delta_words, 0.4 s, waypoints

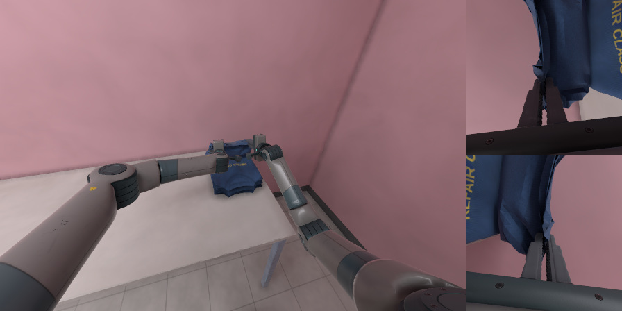R 88 466 782, -32 30 90, -9 -96 28, 7. L -83 464 736, -11 29 95, 3 96 -29, 7. Base. Head -14 36. Camera 1483, 0 59 81, 100 0 0

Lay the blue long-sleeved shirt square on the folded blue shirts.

R right 24 down 101 near 103 tipaway 3 tipleft 1 close 2 L right 25 down 100 near 103 tipaway 3 close 7 B500500500
